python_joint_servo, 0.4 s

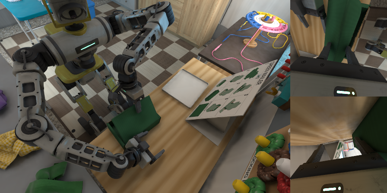R joints 82 28 -98 57 -29 53 -84, 590 -49 43, 9 84 -53, -100 9 -1, 98. L joints 117 11 -106 97 101 -74 -13, 441 -21 144, 27 -3 -96, -96 10 -27, 47. Torso joints 270. Base. Camera 676 -243 687, -36 44 -82, 72 69 6
right.servo_j([1.429, 0.486, -1.713, 0.989, -0.513, 0.926, -1.468])
right.gripper.move(0.098)
left.servo_j([2.047, 0.193, -1.842, 1.688, 1.757, -1.294, -0.231])
left.gripper.move(0.047)
torso.move(0.270)
base.move(0.000, 0.000, 0.000)

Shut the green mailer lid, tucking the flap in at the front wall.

right.servo_j([1.426, 0.482, -1.714, 0.994, -0.514, 0.919, -1.464])
left.servo_j([1.989, 0.190, -1.876, 1.726, 1.709, -1.253, -0.186])
left.gripper.move(0.044)
